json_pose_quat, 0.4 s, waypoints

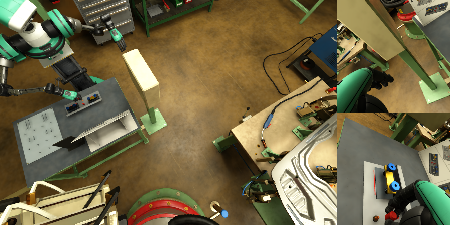R 461 -62 202, 0 0 -100, 66 75 0, 7, tips 15 36 124, 24 58 125, 6 58 125, -10 43 56, -22 42 51. L 352 481 377, 0 0 -100, -100 0 0, 96, tips 15 12 123, 21 -106 124, 4 -106 125, -13 -107 122, -28 -104 102. Base. Camera 1393 180 1415, -26 23 -94, 63 78 2
{"right": {"position": [0.461, -0.062, 0.202], "rotation": [0.001, 0.352, 0.936, -0.001], "gripper": 0.007, "thumb": [0.015, 0.036, 0.124], "index": [0.024, 0.058, 0.125], "middle": [0.006, 0.058, 0.125], "ring": [-0.010, 0.043, 0.056], "little": [-0.022, 0.042, 0.051]}, "left": {"position": [0.352, 0.481, 0.377], "rotation": [0.000, 0.707, -0.707, 0.001], "gripper": 0.096, "thumb": [0.015, 0.012, 0.123], "index": [0.021, -0.106, 0.124], "middle": [0.004, -0.106, 0.125], "ring": [-0.013, -0.107, 0.122], "little": [-0.028, -0.104, 0.102]}, "base": [0.000, 0.000, 0.000]}

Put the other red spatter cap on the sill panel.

{"right": {"position": [0.457, -0.051, 0.182], "rotation": [0.001, 0.336, 0.942, -0.001], "gripper": 0.000, "thumb": [0.016, 0.047, 0.120], "index": [0.023, 0.052, 0.123], "middle": [0.006, 0.053, 0.123], "little": [-0.021, 0.041, 0.051]}, "left": {"position": [0.352, 0.480, 0.378]}}
